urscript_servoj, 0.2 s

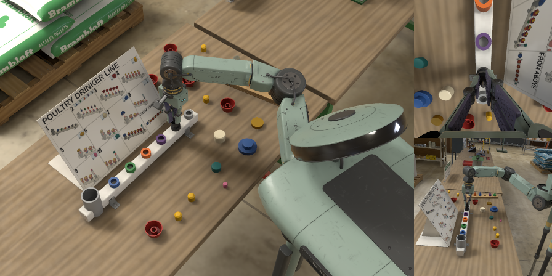R joints 40 105 -84 91 -74 96 -53, 758 67 106, 0 0 -100, 96 26 0, 11. Torso joints 590. Base. Camera -265 661 1528, 50 -35 -79, -58 -82 0
servoj([0.6985, 1.8406, -1.4651, 1.5871, -1.2981, 1.6678, -0.9211])
rq_move(232)
set_torso([0.590])
set_base([0.000, 0.000, 0.0000])

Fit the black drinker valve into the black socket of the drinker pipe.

servoj([0.6992, 1.8243, -1.4810, 1.5969, -1.3130, 1.6509, -0.9174])
rq_move(241)
